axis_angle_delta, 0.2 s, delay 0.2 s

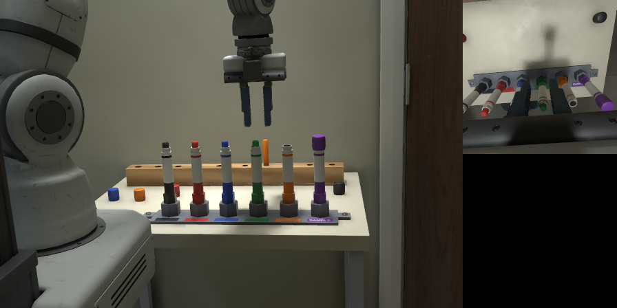R 450 -245 174, 0 -1 -100, -1 -100 1, 27. Base. Camera -590 -374 353, 96 17 -23, 16 -99 -5

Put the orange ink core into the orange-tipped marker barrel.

position: 9.9 0.4 -1.0; rotation: -0.03 -1.00 0.03 0.2
base: 0.0 0.0 0.0
